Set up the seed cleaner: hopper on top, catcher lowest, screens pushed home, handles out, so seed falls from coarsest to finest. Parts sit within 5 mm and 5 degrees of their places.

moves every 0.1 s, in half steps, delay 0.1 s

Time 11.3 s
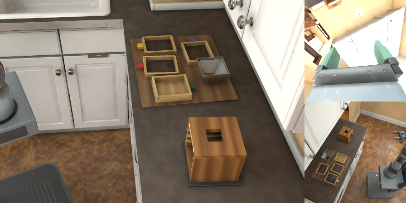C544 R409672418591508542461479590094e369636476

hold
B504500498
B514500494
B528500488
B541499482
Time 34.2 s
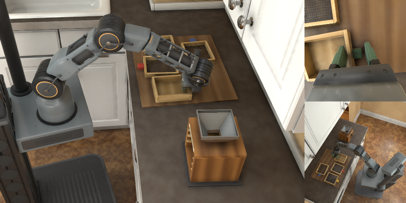C544 R551752533493583556599500513044e477677511

R500500500500500500465
hold
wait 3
R500490500500502500500
R500480498500506500500
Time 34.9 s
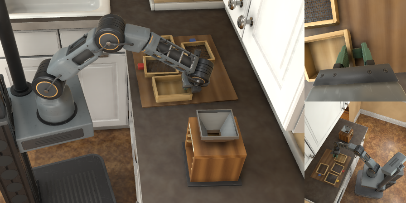C544 R551752533493583556599500513034e477677511

R501472490500516500500
R505470482500526500500
R508470473500532500500
R510472467500536502500
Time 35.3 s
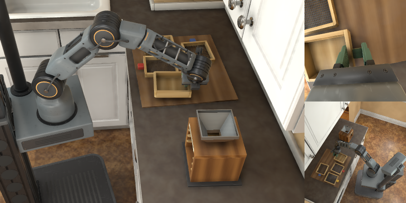C544 R552746531501583556600500498034e474673511

R508476469500536502500
R508480473500538500500
R509484479500538500500
R507486486500538500500
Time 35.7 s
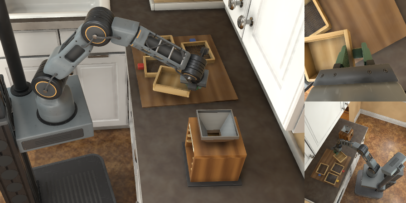C544 R554742524517583554595500470034e468669509

R507490492500536500500
R506492498500536500500
R504494502500536500500
R504494502500536500500
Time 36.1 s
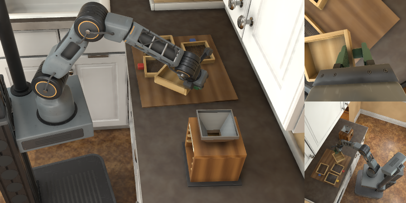C544 R555740523531583547583500445034e463665509

R504496500500538500500
R504496500502538500500
R500498500502536500500
R500498498500536500500
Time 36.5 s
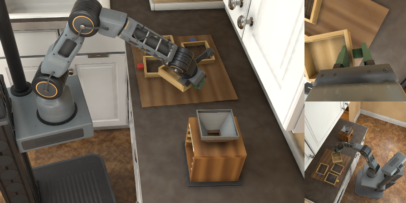C544 R556739523544583535562500421034e457661512

R502498496500538500500
R502496494500538500500
R499498492502536502500
R499498490502536502500
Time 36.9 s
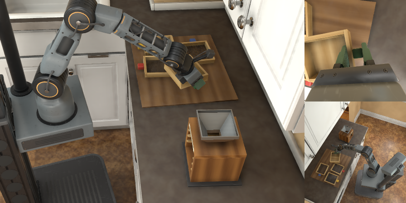C544 R556739522552583522540500408034e455660514

R499502490500538500500
R501502490500538500500
R501502490502538500500
R499504488502538500500
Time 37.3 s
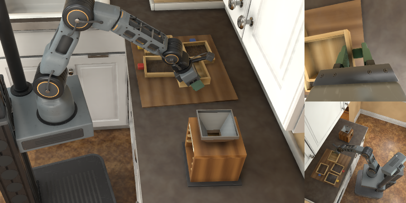C544 R556739519555583507513499401034e453659515

R495506488502538500500
R491508491502538500500
R488512493502538500500
R482516495500538500500
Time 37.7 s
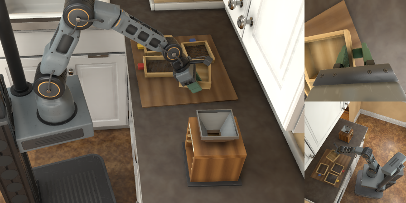C544 R555741517555583489481500402034e453659517

R476520498500538500500
R472520500502538500500
R472522502502538500500
R476524504502536500500
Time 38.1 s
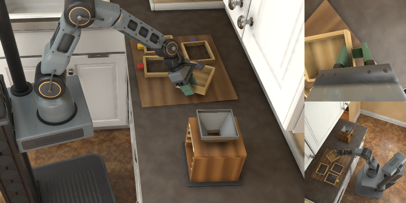C544 R550745517551583476458500409034e453659519

R482524501502530500500
R490520499502524500500
R494516498500514500500
R498516502
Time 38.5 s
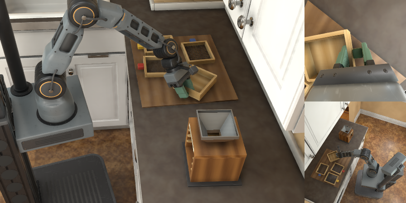C544 R547750517545583466439500421034e455661522

R500512502
R500506500502502500524
hold
R500500500500500500500
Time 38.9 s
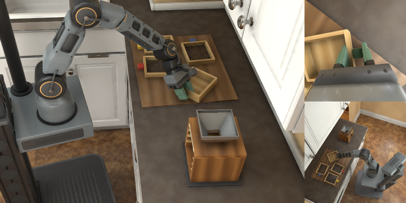C544 R546752517544583466438500421039e456661522

hold
hold
hold
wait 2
R500480500
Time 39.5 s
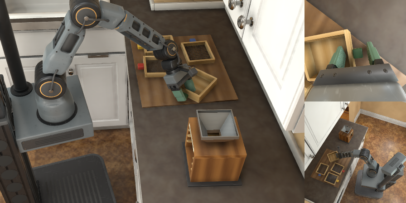C544 R547752517544583465439500421058e456661522

R500462500
R500456500500496500500
R500460500500490500500
R500462498500480500500
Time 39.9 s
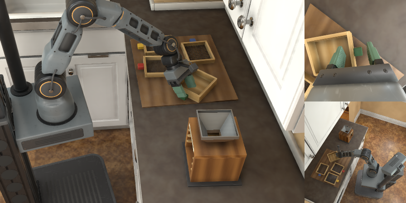C544 R547746517545583466440500420058e453660521

R500466496500470498488
R499472492500466498500
R497480490500464500500
R497484490500462500500
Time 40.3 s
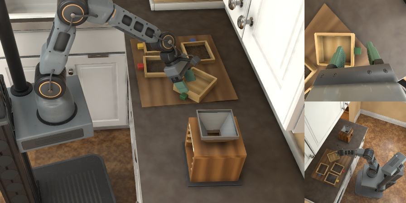C544 R546738516552583478460500408050e445656518

R495488492500464500500
R493490492498464500500
R493492492498464500500
R492494495500464500500
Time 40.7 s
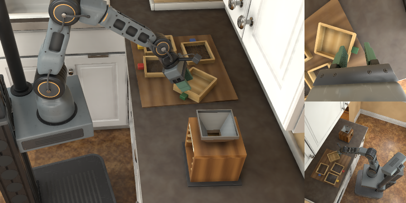C544 R545736515556583491483500401046e442655516

R492496495500464498500
R492496495498464498500
R492498493498464500500
R490502493500464500500
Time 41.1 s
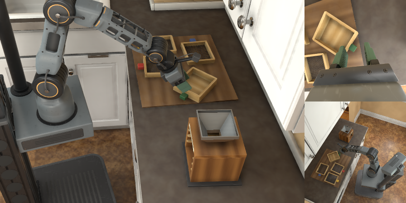C544 R544735513557582506510500401046e440654514

R490504493500462500500
R490506493500462500500
R489506491500462500500
R487508491498462500500
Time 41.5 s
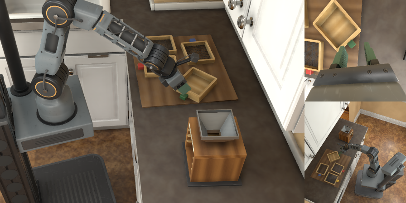C544 R541735512553582522537501407046e440655512

R487510491498462500500
R487512491500462500500
R490516493500464500500
R494518498500466498500
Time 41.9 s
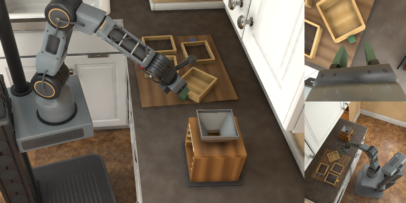C544 R538737510545582536562501421046e443656509

R500522504500470500500
R505524510500478500500
R509526513500486500500
R509526515
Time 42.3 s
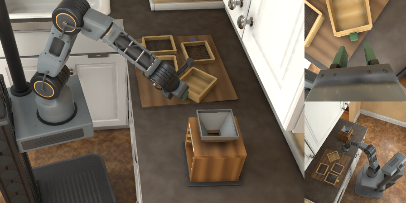C544 R538742510537581545577500437046e449658507

R511524513
R507514510
R502506504
hold
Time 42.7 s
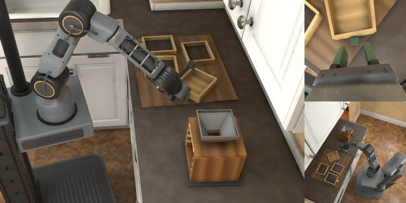C544 R540746513535581546579500439046e453660507

hold
hold
R505508508
R509516513
R511520517
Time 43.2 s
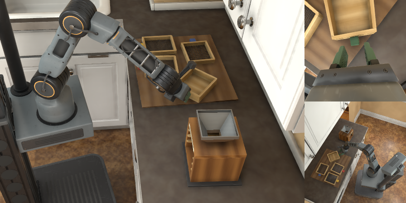C544 R541748514535581546579500439046e454660507

R511522515
R509520511
R507514508500500500460
R504508506500500500460
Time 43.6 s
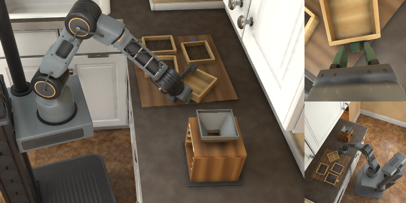C544 R543752517535581546579500439046e457662508

R502504502500500500460
R500500500
R500498500500500500461
hold
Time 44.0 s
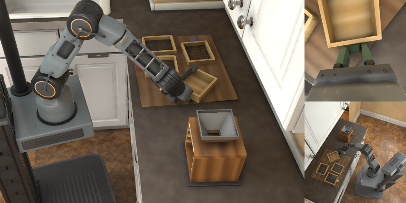C544 R543753518535581546579500439029e458662508

R500500500
hold
hold
R500482498500502500500
R496464494500506500500
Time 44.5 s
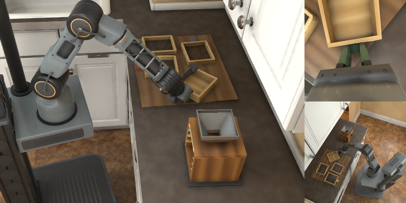C544 R543753518535582546579500439025e458662508

R477458477500512498500
R455464457500518498500
R436474438500522500500
R427484431500522500500
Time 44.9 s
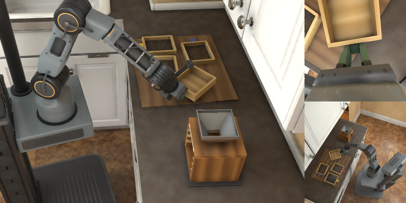C544 R534744509541582540570500429025e445656508

R425490427502520500500
R425492427502520502500
R425492425500520502500
R425492427498520500500
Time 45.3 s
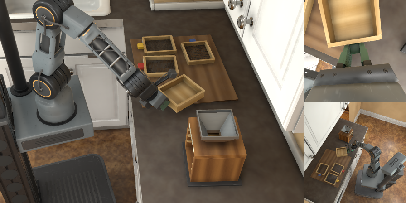C544 R518742493547581534558500419025e432653508

R423492425500522500500
R423492425500522500500
R427494423500522500500
R433496418500522502500
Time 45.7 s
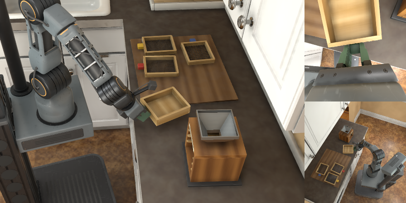C544 R501740477552581526544500410025e423652512

R444494409500524502500
R456494403498526500500
R473494396500528500500
R489494394500528500500
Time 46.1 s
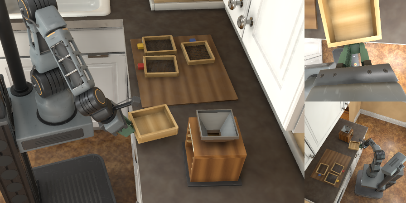C544 R491739457556582515526500404025e424652509

R506496401500528500500
R517498417498528500500
R521500449498520500500
R519500477500512498500
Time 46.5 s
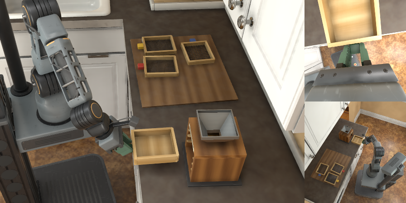C544 R493739440557582504508500400025e428653501

R512500493500506498500
R506500498
hold
hold
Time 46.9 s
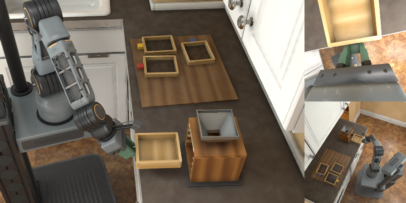C544 R494739439557582503505500400025e429654500

hold
R502518500
R506538502500502498500
R516550503
R524552502
